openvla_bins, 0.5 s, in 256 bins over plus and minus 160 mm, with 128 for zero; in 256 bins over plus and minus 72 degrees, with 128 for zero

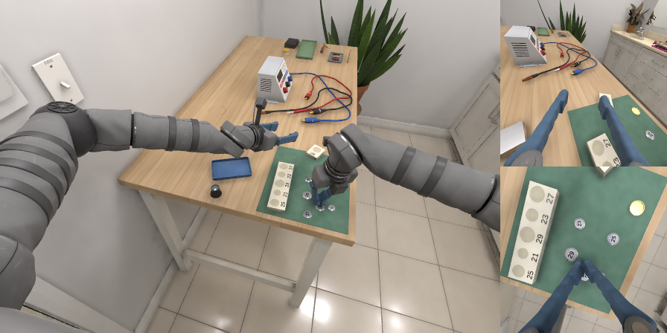R 203 95 724, -4 55 84, 98 -16 14, 0. L 109 -114 801, 62 -19 76, 73 50 -47, 64. Camera 605, 0 -69 -72

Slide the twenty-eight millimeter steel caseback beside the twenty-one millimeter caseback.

130 141 115 128 103 102 0 128 128 128 128 128 128 132
